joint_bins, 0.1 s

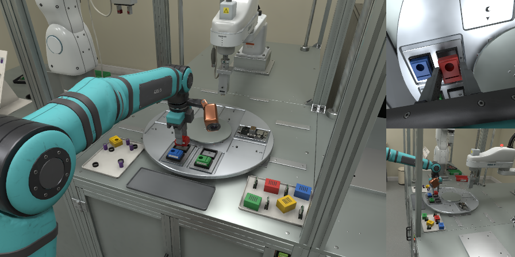R joints 20 15 89 -1 72 90, 774 -265 84, 6 -4 -100, 94 -33 7, 33. Base. Camera -47 -308 647, 84 0 -54, 0 -100 0

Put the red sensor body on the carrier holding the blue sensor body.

129 128 129 131 126 127 50 128 128 128
